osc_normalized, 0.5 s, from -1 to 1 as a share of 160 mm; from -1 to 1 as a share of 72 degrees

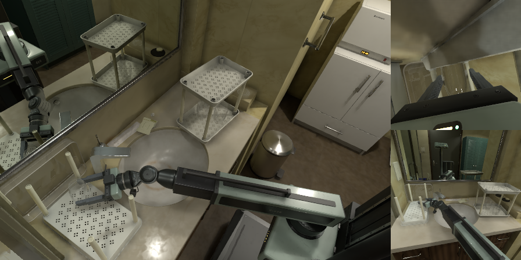R 823 422 907, 70 69 -21, -70 71 -1, 76. Camera 331 621 1791, 26 -61 -75, -85 -51 12

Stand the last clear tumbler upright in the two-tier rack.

[0.029, 0.028, -0.005, -0.006, 0.010, 0.000, 0.34]
